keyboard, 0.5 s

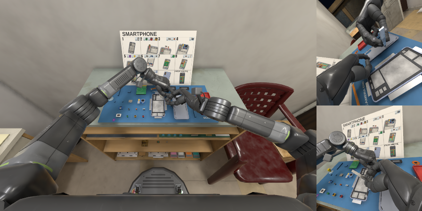R 50 415 344, -78 62 10, 10 -3 99, 3, tips 15 37 124, 24 55 125, 7 55 125, -10 43 56, -22 41 51. L 35 480 441, 16 99 -1, -98 16 8, 0, tips 32 -78 94, 29 -110 121, 5 -40 64, -10 -37 59, -22 -37 55. Base. Head 0 50. Camera 495, 0 79 61, 100 0 0

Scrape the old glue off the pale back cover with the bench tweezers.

R> d54 f5 s15 j1 x3 L> d1 s1
